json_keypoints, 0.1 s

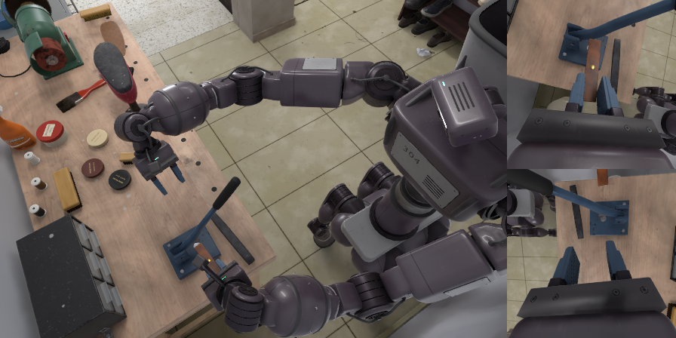R 750 -306 1116, -10 57 -81, 98 18 1, 44. L 748 -57 1057, 10 -71 -70, -99 -15 1, 22. Camera 734 148 1876, -22 -44 -87, -87 49 -3
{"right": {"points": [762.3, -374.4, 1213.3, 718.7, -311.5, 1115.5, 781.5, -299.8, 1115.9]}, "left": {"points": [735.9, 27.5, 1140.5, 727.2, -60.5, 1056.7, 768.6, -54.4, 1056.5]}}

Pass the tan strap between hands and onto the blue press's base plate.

{"right": {"points": [748.1, -391.7, 1215.2, 704.3, -328.8, 1117.5, 767.1, -317.1, 1117.8]}, "left": {"points": [726.2, 42.0, 1076.7, 723.4, -51.5, 1000.9, 743.5, -49.8, 1000.7]}}
